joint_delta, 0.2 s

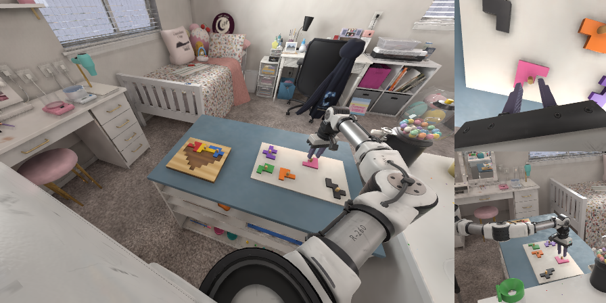R joints 41 95 -98 61 97 -86 -13, 886 -126 59, 0 -1 -100, -53 85 -1, 32. Torso joints 520. Base. Camera 243 35 594, 64 31 -71, 43 -90 0

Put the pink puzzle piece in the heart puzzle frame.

R499492494499496509500500 B500500500
